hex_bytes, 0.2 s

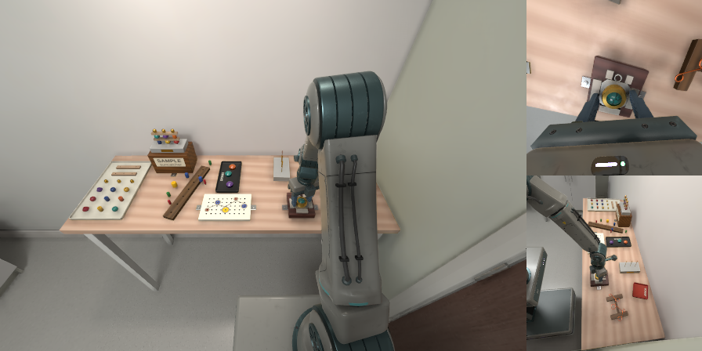R 148 648 497, 0 100 0, 94 0 35, 55. Head 0 46. Camera 695, 0 72 70, 100 0 0

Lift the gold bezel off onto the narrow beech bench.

7FB803801802803A097F1800800
